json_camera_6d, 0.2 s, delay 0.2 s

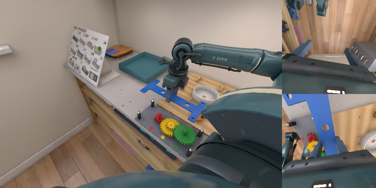R 135 11 521, 0 75 67, 67 -49 55, 43. L -370 248 180, 0 75 67, -81 39 -44, 110. Base. Head -36 42. Camera 455, 0 -75 -67
{"right": {"position": [0.135, 0.011, 0.521], "rotation": [-0.740, -0.447, 0.503, 0.673, -0.494, 0.551], "gripper": 0.043}, "left": {"position": [-0.370, 0.248, 0.180], "rotation": [0.588, 0.539, -0.603, -0.809, 0.392, -0.438], "gripper": 0.110}, "base": [0.000, 0.000, 0.000], "head": [-0.629, 0.730]}

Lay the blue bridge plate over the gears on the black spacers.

{"right": {"position": [0.135, 0.010, 0.521], "rotation": [-0.740, -0.447, 0.503, 0.672, -0.495, 0.551], "gripper": 0.031}, "left": {"position": [-0.370, 0.248, 0.180], "rotation": [0.588, 0.539, -0.603, -0.809, 0.392, -0.438], "gripper": 0.110}, "base": [-0.021, 0.024, -0.001], "head": [-0.628, 0.730]}
